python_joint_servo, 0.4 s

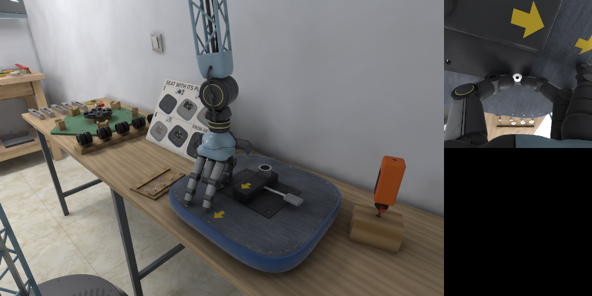R joints 3 75 -6 100 36 8 100, 624 -88 847, -3 -2 -100, -77 -64 3, 10, tips 0 -19 158, 30 111 167, 0 15 160, -30 110 168. Torso joints 848. Base. Camera 424 -736 1288, 28 86 -43, 95 -31 -2
arm.servo_j([0.050, 1.306, -0.106, 1.751, 0.627, 0.136, 1.744])
arm.gripper.move(0.010)
arm.move_thumb(0.000, -0.019, 0.158)
arm.move_index(0.030, 0.111, 0.167)
arm.move_middle(0.000, 0.015, 0.160)
arm.move_ring(-0.030, 0.110, 0.168)
torso.move(0.848)
base.move(0.000, 0.000, 0.000)

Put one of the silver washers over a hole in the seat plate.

arm.servo_j([0.050, 1.288, -0.105, 1.768, 0.628, 0.135, 1.742])
arm.gripper.move(0.014)
arm.move_thumb(0.000, -0.021, 0.158)
arm.move_index(0.030, 0.111, 0.168)
arm.move_middle(0.000, 0.017, 0.160)
